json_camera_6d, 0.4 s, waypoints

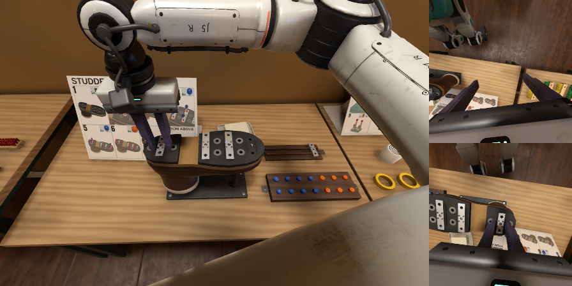R -131 1 433, 0 61 79, -100 1 -1, 28. L -453 64 225, 0 62 79, -95 24 -19, 128. Base. Head -18 52. Camera 1305, 0 -62 -79
{"right": {"position": [-0.131, 0.001, 0.433], "rotation": [0.011, 0.789, -0.615, -1.000, 0.009, -0.006], "gripper": 0.028}, "left": {"position": [-0.453, 0.064, 0.225], "rotation": [0.311, 0.749, -0.585, -0.951, 0.245, -0.192], "gripper": 0.128}, "base": [0.000, 0.000, 0.000], "head": [-0.315, 0.907]}

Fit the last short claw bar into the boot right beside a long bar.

{"right": {"position": [-0.130, -0.003, 0.429], "rotation": [0.011, 0.789, -0.615, -1.000, 0.009, -0.006], "gripper": 0.028}, "left": {"position": [-0.453, 0.064, 0.225], "rotation": [0.311, 0.749, -0.585, -0.951, 0.244, -0.192], "gripper": 0.128}, "base": [0.000, 0.000, 0.000], "head": [-0.314, 0.907]}
